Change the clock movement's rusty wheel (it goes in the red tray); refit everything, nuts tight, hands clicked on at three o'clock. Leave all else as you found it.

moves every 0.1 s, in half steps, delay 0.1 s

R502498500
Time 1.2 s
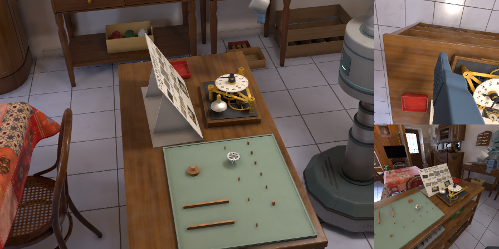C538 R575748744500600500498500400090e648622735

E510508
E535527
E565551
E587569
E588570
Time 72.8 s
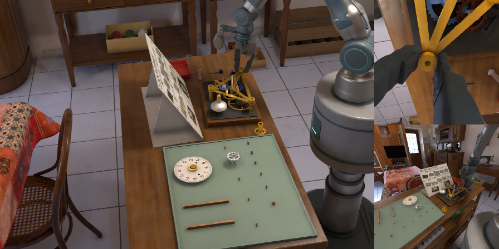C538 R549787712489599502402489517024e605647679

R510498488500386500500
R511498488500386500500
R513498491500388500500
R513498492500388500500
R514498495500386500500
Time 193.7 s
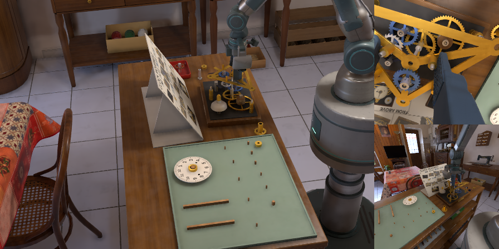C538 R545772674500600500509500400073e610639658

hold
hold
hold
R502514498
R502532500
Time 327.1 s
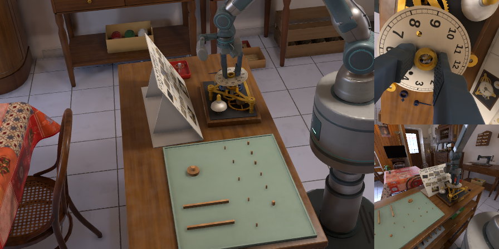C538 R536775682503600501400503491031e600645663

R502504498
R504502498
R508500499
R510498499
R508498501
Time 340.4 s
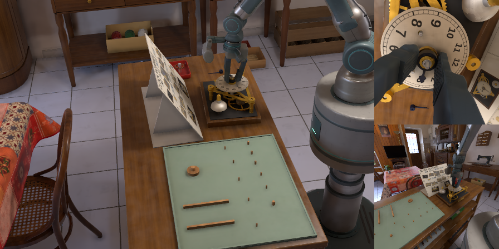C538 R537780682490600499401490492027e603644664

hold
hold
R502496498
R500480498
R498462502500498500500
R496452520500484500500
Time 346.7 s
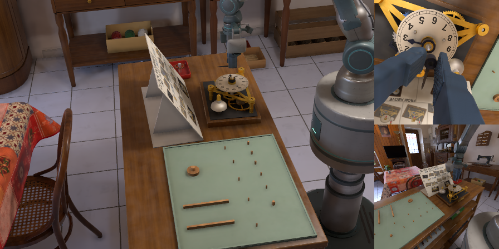C538 R541762680501599489509489401016e611639662

hold
R500516498498500500500
R500534498496502500500
R500540500
R500534500498500500500
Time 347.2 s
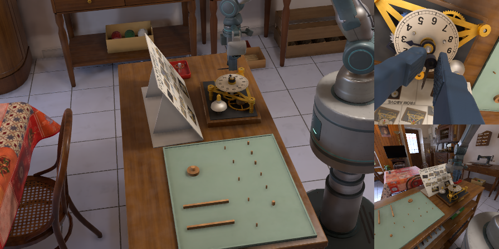C538 R541767680501599488509488401016e608641664

R502526498498500500500
R502520498
R502518498
R502516500
R502510498
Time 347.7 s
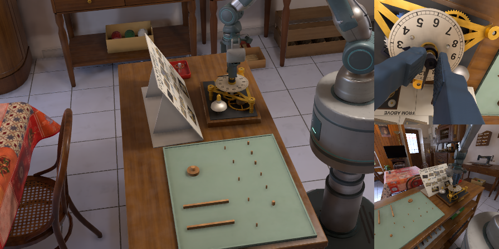C538 R541774680501599487508486401016e604643665

R502502498
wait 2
R502506498
R502510498
R502516498
R502522498
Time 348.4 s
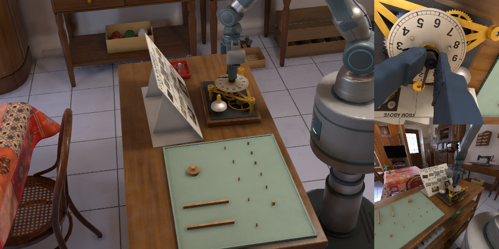C538 R541775680501599487508487401016e603644666

R502524498
R502526498
hold
hold
R502516498
R502508498
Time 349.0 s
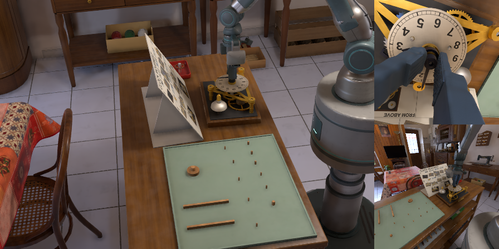C538 R541775680501599487508487401016e603644666

R502500498
R502492498
hold
hold
R502494498
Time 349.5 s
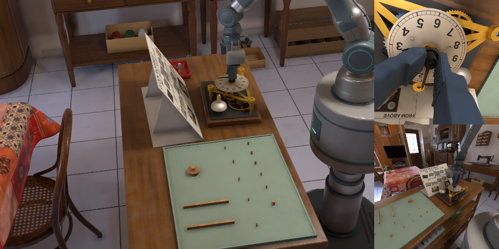C538 R541775680501599487508487401016e603644665

R502498498500500500512
hold
hold
hold
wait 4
R502496500
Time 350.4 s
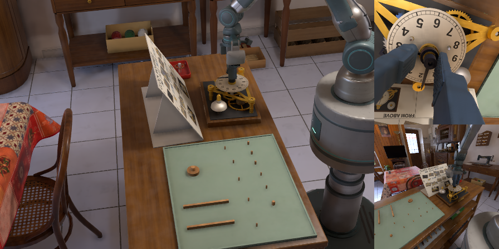C538 R541775680501599487508487401028e603644665

R502482496
R502462494
R502440494
R502426498500498500540
R500416500504500500540
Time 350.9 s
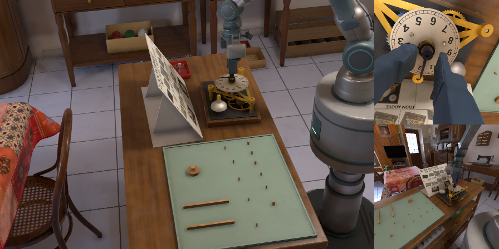C538 R541764679501599487509487401028e610640663

R500412500508500501540
R502412500512500501540
R502420500516500501540
R502436500514500501521
R502454500510500501500
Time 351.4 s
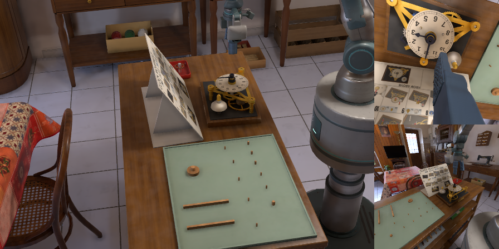C538 R541745680500600497509497400090e620635658

R502476502
hold
hold
hold
hold
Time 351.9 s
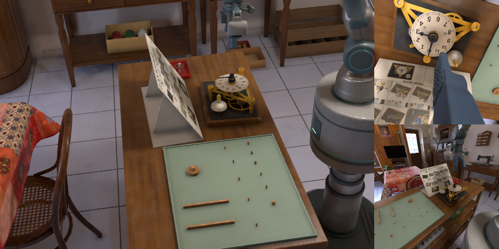C538 R541740680500600500508500400090e623634656

hold
hold
hold
hold
hold
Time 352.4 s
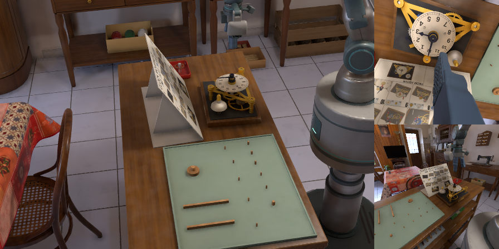C538 R541740680500600500509500400090e623634656

hold
hold
hold
hold
hold
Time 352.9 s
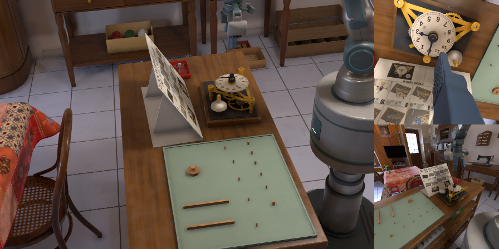C538 R541740680500600500508500400090e623634656

done
